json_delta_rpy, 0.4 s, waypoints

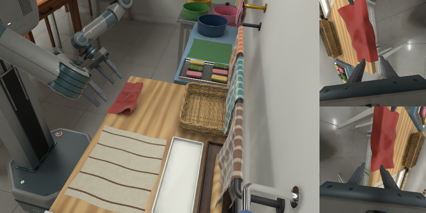R 416 6 852, 68 0 -73, 73 0 68, 54. L 416 197 851, 67 -1 -74, -74 0 -67, 54. Base. Camera 877 -787 1616, -16 73 -67, 97 25 3

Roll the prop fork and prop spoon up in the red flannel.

{"right": {"position": {"x": -9.7, "y": 0.5, "z": -18.8}, "rotation": {"roll": -0.1, "pitch": -9.1, "yaw": 0.1}}, "left": {"position": {"x": -9.3, "y": 0.1, "z": -18.5}, "rotation": {"roll": 0.0, "pitch": -9.3, "yaw": 0.1}}, "base": {"forward": -0.2, "left": 0.2, "turn_left": 0.0}}
